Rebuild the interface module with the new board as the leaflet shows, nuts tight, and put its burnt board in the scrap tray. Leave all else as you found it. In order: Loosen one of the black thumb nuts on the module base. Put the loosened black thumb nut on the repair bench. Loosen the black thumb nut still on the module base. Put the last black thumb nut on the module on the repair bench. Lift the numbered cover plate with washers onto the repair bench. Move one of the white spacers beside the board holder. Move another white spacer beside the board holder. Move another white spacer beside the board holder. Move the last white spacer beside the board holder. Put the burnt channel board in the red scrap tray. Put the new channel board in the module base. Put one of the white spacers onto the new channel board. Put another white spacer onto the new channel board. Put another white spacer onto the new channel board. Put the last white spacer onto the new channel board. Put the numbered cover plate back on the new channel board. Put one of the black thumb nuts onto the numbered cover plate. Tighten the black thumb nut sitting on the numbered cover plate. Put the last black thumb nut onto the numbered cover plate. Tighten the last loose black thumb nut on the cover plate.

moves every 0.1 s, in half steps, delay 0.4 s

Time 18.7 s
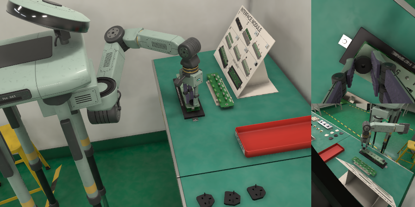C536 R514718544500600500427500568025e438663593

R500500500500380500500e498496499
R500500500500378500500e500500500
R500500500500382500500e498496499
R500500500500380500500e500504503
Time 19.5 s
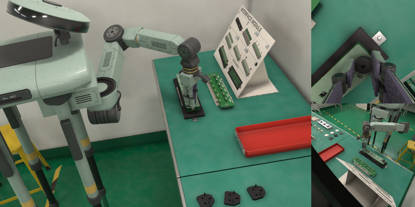C536 R514718544500600500450500413025e438662592

R499500502500378500500e499502502
R499500502500380500500e500506503
R499500502500378500500e500506503
R499500502500378500500e502506501
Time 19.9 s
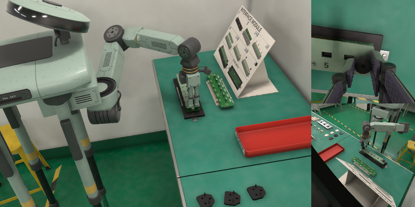C536 R514718544500600500536500407025e438662592

R499500502500380500500e498498499
R499500502500386500513
R499500502500420500500
R499500502500456500500
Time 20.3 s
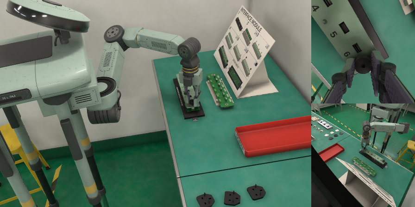C536 R514718543500600500595500470025e438663593

R500500500500484500500
R500500500500496500500
hold
hold
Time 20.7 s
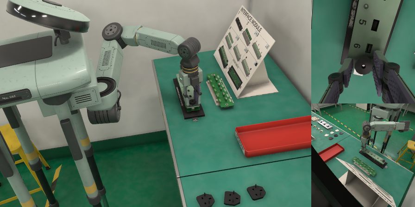C536 R513718544500600500592500538037e437659591

R500500500500550500500
R500500500500600500500e516552519
R502500501500618500500
R502502501500622500500
R500500500500622500500
